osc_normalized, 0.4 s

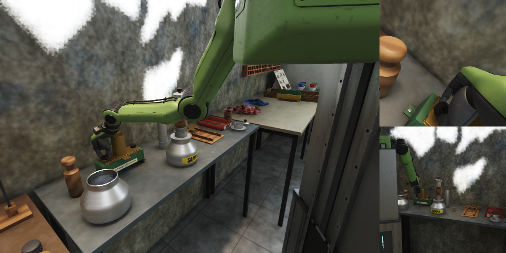R 584 -360 99, -2 -3 -100, 89 -46 0, 8, tips 7 31 123, 17 63 124, 6 45 63, -10 43 55. Base. Camera 179 321 480, 7 -94 -34, -100 -7 -2

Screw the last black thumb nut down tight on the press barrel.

[0.002, -0.002, 0.001, 0.000, 0.000, 0.000, 1.00, -0.066, -0.171, 0.114, -0.032, 0.163, 0.109, 0.000, 0.000, 0.000, 0.000, 0.000, 0.000, 0.000, 0.000, 0.000]
